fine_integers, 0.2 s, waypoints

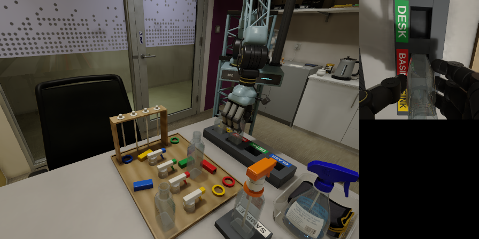R 593 34 127, 2 -2 -100, 80 -60 3, 33, tips 0 -28 174, 30 27 177, 0 29 177, -30 27 177. Base. Camera 1329 19 508, -84 -29 -47, -33 94 2
59279,3413,12668,27825,13996,206,3344,0,-2771,17396,3034,2694,17697,0,2903,17736,-3034,2675,17729,0,0,0

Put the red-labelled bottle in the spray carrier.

59335,3547,12433,27838,13999,171,1853,0,-902,16756,3034,1662,17401,0,1698,17447,-3034,1639,17429,16,0,-4
